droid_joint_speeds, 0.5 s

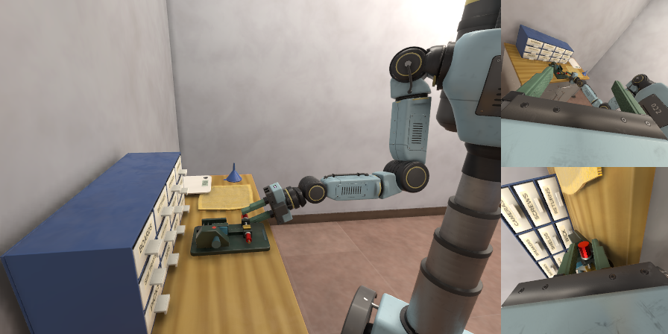R joints 6 -13 46 95 -8 -21 84, 430 -525 847, 68 -64 -36, -25 26 -93, 28. L joints 54 36 -30 87 -51 72 -34, 494 111 1247, -5 -100 -7, -92 1 39, 110. Torso joints 370. Camera 929 -132 1226, -75 -58 -33, -61 79 1

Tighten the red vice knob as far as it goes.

[0.23, 0.06, 0.07, 0.15, -0.12, -0.94, -0.04, 0.75, 0.00, 0.00, 0.00, 0.00, 0.00, 0.00, 0.00, 0.00, 0.000]
